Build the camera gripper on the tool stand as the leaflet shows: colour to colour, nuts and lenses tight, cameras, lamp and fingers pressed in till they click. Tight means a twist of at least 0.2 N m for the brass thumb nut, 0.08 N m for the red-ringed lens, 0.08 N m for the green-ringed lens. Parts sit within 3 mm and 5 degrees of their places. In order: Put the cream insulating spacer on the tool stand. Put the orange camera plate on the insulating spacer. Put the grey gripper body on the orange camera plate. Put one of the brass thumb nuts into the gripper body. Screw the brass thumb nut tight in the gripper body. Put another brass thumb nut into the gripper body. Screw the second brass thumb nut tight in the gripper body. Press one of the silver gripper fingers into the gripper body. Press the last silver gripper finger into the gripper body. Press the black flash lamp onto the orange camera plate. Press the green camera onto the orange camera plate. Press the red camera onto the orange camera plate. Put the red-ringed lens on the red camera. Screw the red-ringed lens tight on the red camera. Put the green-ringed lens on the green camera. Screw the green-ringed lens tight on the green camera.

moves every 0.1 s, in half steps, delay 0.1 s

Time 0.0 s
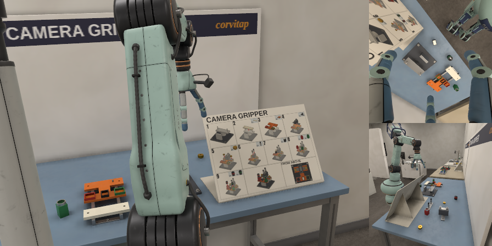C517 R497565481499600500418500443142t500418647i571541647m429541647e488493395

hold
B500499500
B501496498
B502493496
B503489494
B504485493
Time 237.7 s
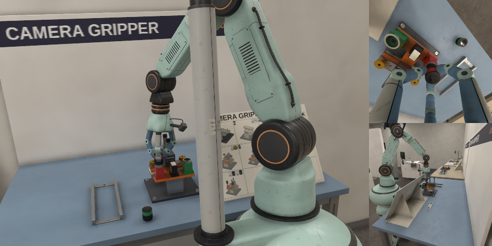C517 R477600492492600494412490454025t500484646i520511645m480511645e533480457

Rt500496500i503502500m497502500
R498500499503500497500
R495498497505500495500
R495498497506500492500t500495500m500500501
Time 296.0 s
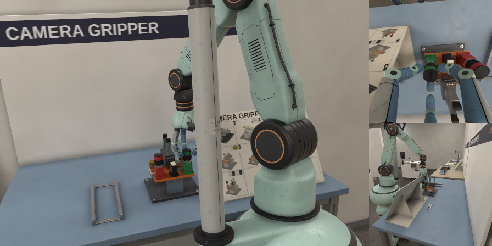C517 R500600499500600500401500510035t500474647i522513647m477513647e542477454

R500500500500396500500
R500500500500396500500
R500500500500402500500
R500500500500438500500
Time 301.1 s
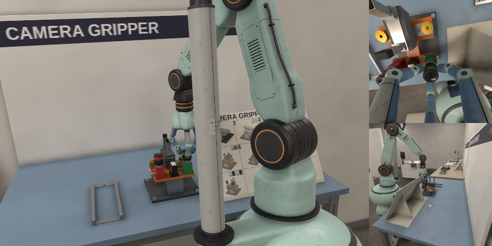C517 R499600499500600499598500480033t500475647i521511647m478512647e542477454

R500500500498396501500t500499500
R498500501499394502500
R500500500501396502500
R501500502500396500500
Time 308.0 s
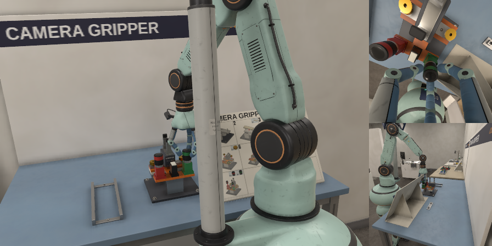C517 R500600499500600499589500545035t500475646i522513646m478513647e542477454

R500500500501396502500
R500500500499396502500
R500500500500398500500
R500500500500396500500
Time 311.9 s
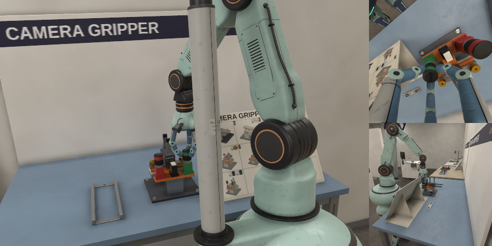C517 R499601499500600499444501583025t500479646i518510646m483510646e542477454

R500498500500602500500
R500498500500604500500
R500500500501602498500
R500498500501604498500
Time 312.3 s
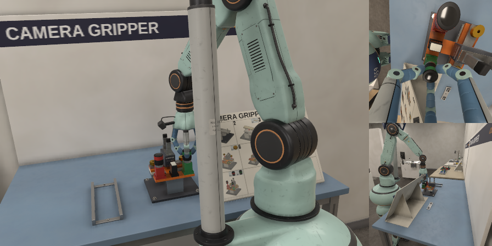C517 R500601499500600499518501598025t500479646i518510646m483510646e542477454

R500498500500602500500
R500498500500602500500
R500498500502604499500
R500498500502602499500
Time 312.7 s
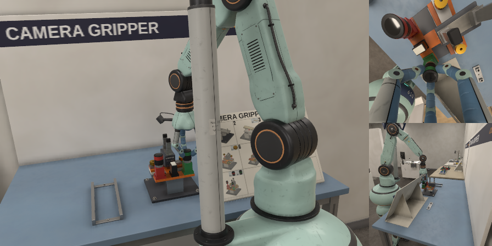C517 R500601499500600499582500557025t500479646i518510646m483510646e542477454

R500498500500602500500
R500498500500604500500
R500498500500604500500m519487489
R500498500500604500500
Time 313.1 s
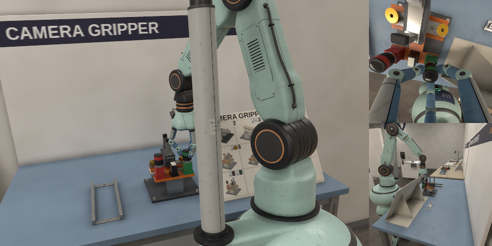C517 R500601499499600499599500483025t500479646i518510646m483510646e542477454

R500498500499598498500
R500498500499558498500
R500498500502520499500
hold
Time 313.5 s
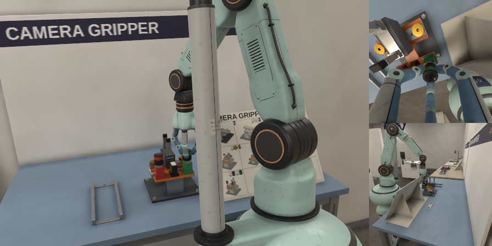C517 R500601499500600499580500440025t500479646i518510646m482510646e542477454

R500498500500500500500
Rt500511495i485493492m515490492
R500498500500496500500t500504499i495497498m505497498
R500500500500490500500t500499500i501500500m499500500
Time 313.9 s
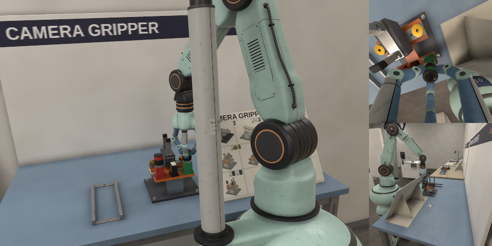C517 R500601499500600499581500441025t500479646i518510646m482510647e542477454

R500500500500476500500t500497500i503501500m497502500
R500500500500458500500t500497500i503501500
R500500500500430500500
R500500500500408500500i501501500
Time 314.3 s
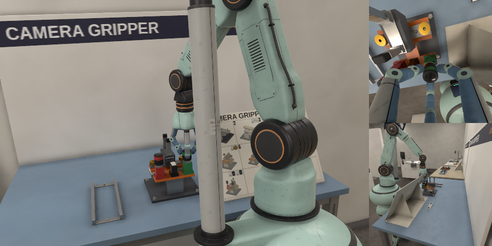C517 R500601499500600500596500471032t500476646i521512646m479512647e542477454

R500500500498400501500t500499500i501501500m498501500
R500500500498398501500t500499500i501501500
R500500500500398500500t500499500
R500500500500398500500
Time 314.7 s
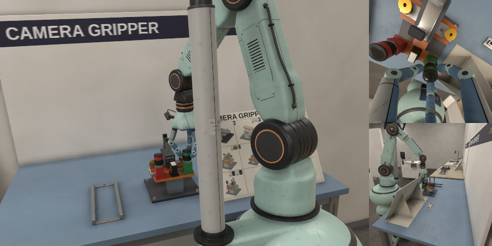C517 R500601499500600499589500545035t500475646i522512646m478513647e542477454

R500500500500396500500t500499500
R500500500498396501500
R500500500498398501500
R500500500501398502500
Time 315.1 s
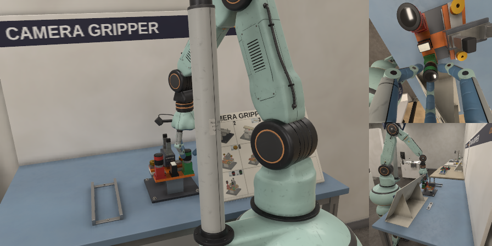C517 R500601499501600499531501595035t500474646i522513646m477513647e542477454

R500500500501398502500
R500500500500398500500
R500500500500398500500
R500500500498396501500
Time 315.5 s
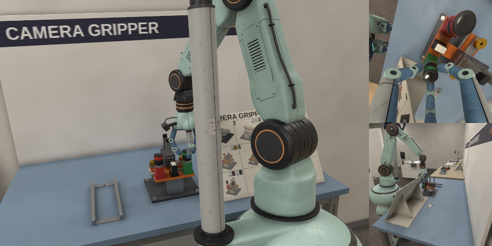C517 R500601499500600500456500590036t500474646i522513646m477513647e542477454

R500500500498398501500
R500500500500398500500
R500500500500398500500
R500500500500398500500
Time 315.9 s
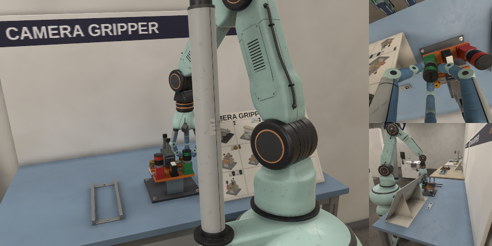C517 R500601499500600499405500532036t500474646i522513646m477513647e542477454

R500500500500398500500
R500500500500398500500
R500500500500398500500
R500500500500406500500
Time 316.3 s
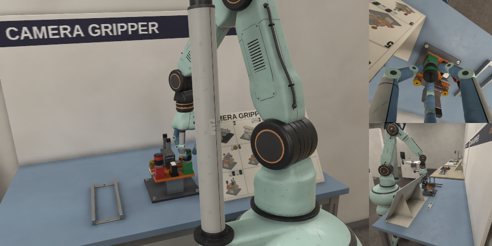C517 R500601499500600500410500457036t500474646i522513646m477513647e542477454

R500500500500440500500
R500500500500478500500
hold
hold
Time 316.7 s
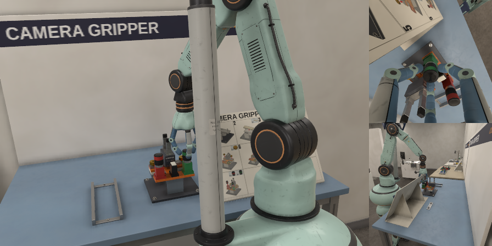C517 R500601499500600500424500435036t500474646i522513646m477513647e542477454

R500500500500504500500t500504500i496498500m505497500
R500500500500510500500
R500500500500526500500t500504500i496498500
R500500500500542500500t500504500i500500501m505497500
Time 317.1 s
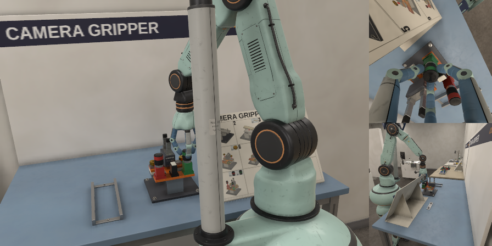C517 R500601499500600500418500442029t500478646i520511647m481511647e542477454

R500500500500566500500t500504500i500501500m501500499
R500500500500586500500t500503499i494497498m506496497
R500500500500594500500t500509496i486492493m513492493
R499500498500596500500t500514492i479488488m520487488
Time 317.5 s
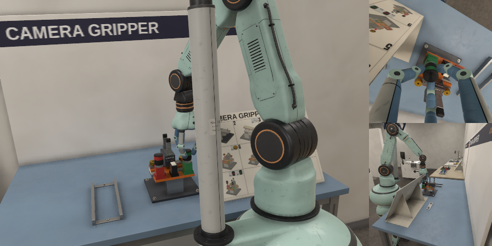C517 R500601499500600500400500498026t500479647i519511647m482511647e542477454

R500500500500598500500t500515492i479488488m520487488
R500500500500598500500
R500498500500598500500
R500498500499596498500m519488489
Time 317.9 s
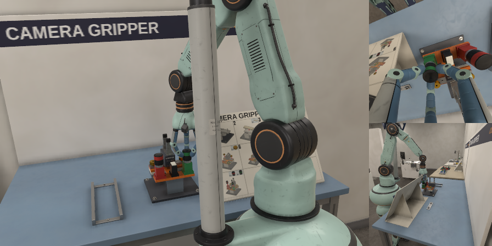C517 R499601499500600500424500565025t500479646i518510646m483511646e542477454

R500498500499598498500
R500498500500596500500
R500498500502598499500
R500498500502598499500
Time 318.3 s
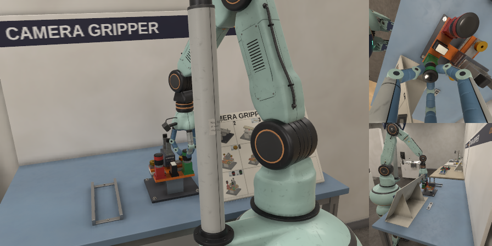C517 R500601499500600499488501599025t500479646i518510646m483510646e542477454

R500498500500596500500
R500498500500596500500
R500498500500598500500
R500498500500594500500
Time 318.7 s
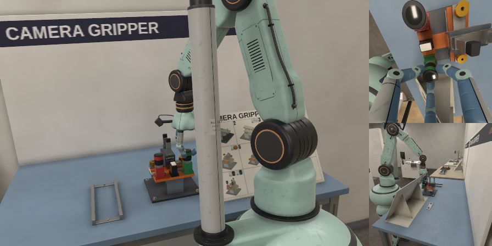C517 R500601499500600499557501582025t500479646i518510646m483511646e542477454

R500498500500580500500
R500498500502562499500
R498498501502544499500t500513494i481492491m515487491
R498498501500532500500t500515493i479491489m517486489
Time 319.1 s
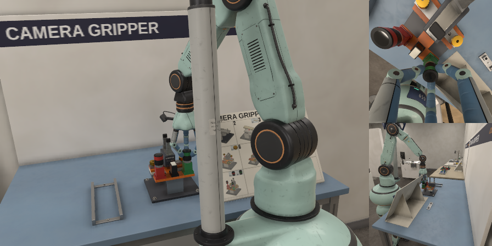C517 R500601499500600499589500546025t500479646i519508646m484512646e542477454

R498498501500522500500i478492489m516485490
R499498502500514500500i477493488m515484489
Ri477494488m515483489
hold
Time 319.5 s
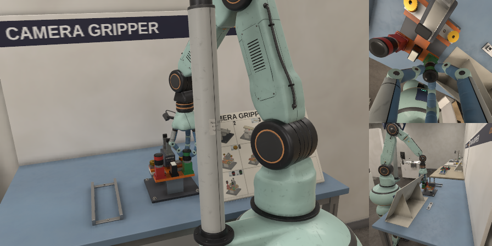C517 R500601499500600499594500535025t500479646i519507646m484513646e542477454

R500498500i477496489m515482489
hold
Rt500511495i482497492m513489492
Rt500504499i494499498m504495498
R500496500t500499500i501500500m499500500
Rt500497500i503501500m497501500
R500496500t500495500i504502500m496502500
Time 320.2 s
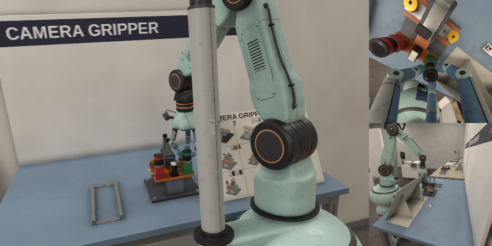C517 R500601499500600499594501535029t500477646i521508646m483514647e542477454

R500492500t500482500i514511500m483507500
R500486500t500473500i522516500m474512500
R498472499t500478500m478510500
R496456493i512509500
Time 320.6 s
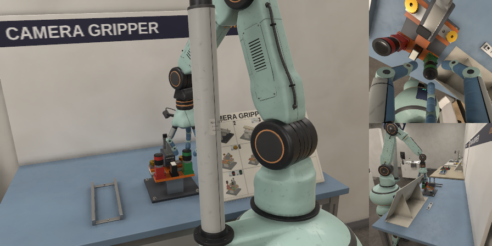C517 R499597499500600499594501535074t500453646i539521647m462523647e544476452

R490438486m495502500
R484428478i501502500m498500500
R478422471
R475426467
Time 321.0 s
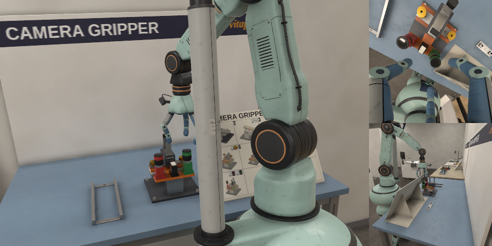C517 R496582494500600500594500535083t500450646i543525647m457525647e550473444

R475432469
R481442474
R484452479
R488464485
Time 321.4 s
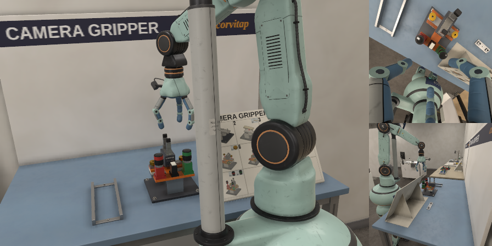C517 R492569488500600500594500535083t500450646i543525647m457525647e554472439

R491476490
R495486495
R497494497
hold
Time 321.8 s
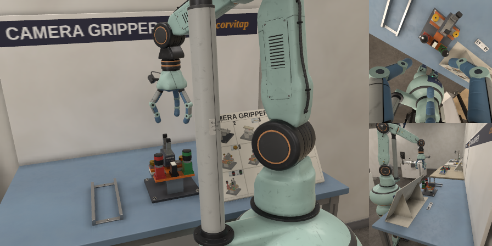C517 R490565487500600499594501535083t500450646i543525647m457525647e555472438

hold
hold
hold
hold
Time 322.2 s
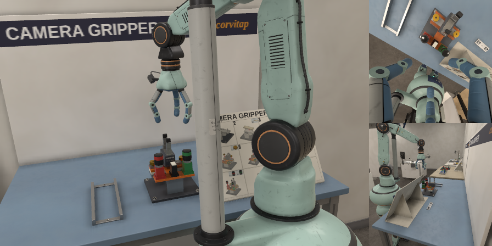C517 R490565486500600499594501535083t500450646i543525647m457525647e555472438

hold
hold
hold
hold
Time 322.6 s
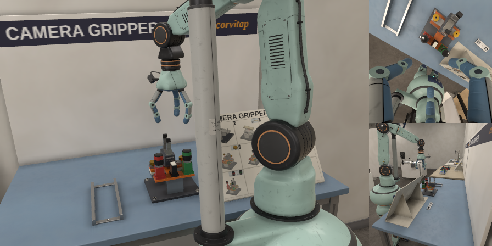C517 R490565486500600499594501535083t500450646i543525647m457525647e555472438

done
